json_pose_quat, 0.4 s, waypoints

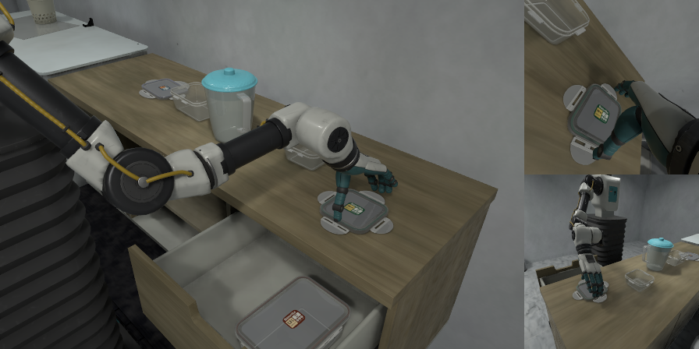R 552 -497 856, 2 -18 -98, 100 0 2, 96, tips 15 -22 118, 21 116 118, 4 116 119, -13 117 116, -28 114 95. Camera -76 -858 1379, 59 60 -54, 71 -70 0
{"arm": {"position": [0.552, -0.497, 0.856], "rotation": [0.073, 0.704, 0.704, -0.059], "gripper": 0.096, "thumb": [0.015, -0.022, 0.118], "index": [0.021, 0.116, 0.118], "middle": [0.004, 0.116, 0.119], "ring": [-0.013, 0.117, 0.116], "little": [-0.028, 0.114, 0.095]}}

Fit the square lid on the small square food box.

{"arm": {"position": [0.551, -0.499, 0.846], "rotation": [0.073, 0.704, 0.704, -0.061], "thumb": [0.015, -0.023, 0.117], "index": [0.021, 0.116, 0.119], "little": [-0.028, 0.114, 0.096]}}
